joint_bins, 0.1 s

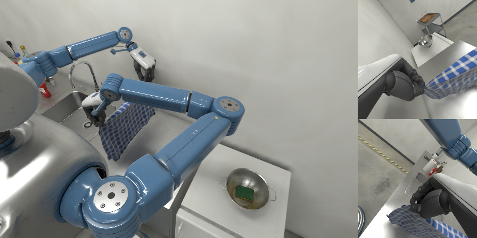R joints 84 20 -86 127 74 -59 20, 420 176 432, 1 2 -100, 0 100 2, 0, tips 26 56 177, 37 74 179, 10 66 176, -14 61 80, -31 60 72. L joints 79 38 -73 76 110 -77 -56, 809 172 428, -1 -1 -100, 0 100 -1, 0, tips 22 -51 178, 36 -69 178, 12 -71 179, -14 -61 79, -31 -59 72. Torso joints 636. Camera -10 -437 1149, 63 29 -72, 45 -89 3

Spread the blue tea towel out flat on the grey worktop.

128 139 129 135 132 129 123 0 128 128 128 128 128 128 128 128 128 128 128 128 128 128 128 128 122 128 128 125 130 134 0 128 128 128 128 128 128 128 128 128 128 128 128 128 128 128 128
